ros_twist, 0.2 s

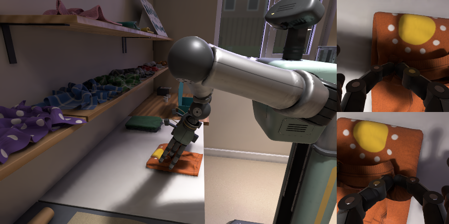R 453 -51 841, 44 12 -89, 15 -99 -6, 0, tips 0 -8 146, 23 78 145, 0 8 147, -23 78 145. L 462 57 839, 44 -12 -89, -14 -99 7, 0, tips 0 12 145, 23 -77 146, 0 -4 147, -23 -77 145. Base. Camera 364 789 1268, 15 -93 -32, -99 -17 2

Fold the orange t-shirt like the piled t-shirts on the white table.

right_twist: {linear: {x: -0.097, y: -0.006, z: -0.043}, angular: {x: 0.01, y: 0.18, z: 0.04}}
right_gripper: {position: 0.000}
right_thumb: {thumb_x: 0.000, thumb_y: 0.000, thumb_z: 0.000}
right_index: {index_x: 0.000, index_y: 0.000, index_z: 0.000}
right_middle: {middle_x: 0.000, middle_y: 0.000, middle_z: 0.000}
right_ring: {ring_x: 0.000, ring_y: 0.000, ring_z: 0.000}
left_twist: {linear: {x: -0.098, y: -0.003, z: -0.041}, angular: {x: -0.04, y: 0.20, z: 0.00}}
left_gripper: {position: 0.000}
left_thumb: {thumb_x: 0.000, thumb_y: 0.000, thumb_z: 0.000}
left_index: {index_x: 0.000, index_y: 0.000, index_z: 0.000}
left_middle: {middle_x: 0.000, middle_y: 0.000, middle_z: 0.000}
left_ring: {ring_x: 0.000, ring_y: 0.000, ring_z: 0.000}
cmd_vel: {linear: {x: 0.000, y: 0.000}, angular: {z: 0.00}}
